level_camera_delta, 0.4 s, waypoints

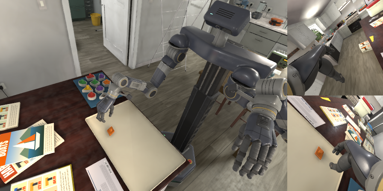R -128 742 604, 0 100 0, -65 0 -76, 36, tips 15 21 124, 24 72 125, 6 73 125, -10 40 66, -21 39 59. L 319 412 226, -22 91 -36, 47 42 78, 96, tips 15 12 123, 21 -106 124, 4 -106 125, -13 -107 122, -28 -104 102. Base. Camera 821, 8 67 74, 99 -12 0

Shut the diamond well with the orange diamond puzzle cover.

R527522457499491500499t500500500i500500500m500500500r500499500l501500499 L500500500 B500500500
